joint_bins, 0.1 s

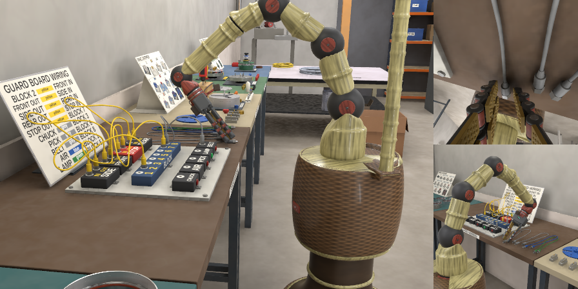R joints 23 20 26 87 6 87 -19, 430 -141 889, -55 35 -76, -21 -94 -28, 23. Torso joints 86. Base. Camera 851 1497 1322, -22 -94 -27, -97 23 1

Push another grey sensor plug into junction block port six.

128 128 128 128 128 128 128 45 128 128 128 128
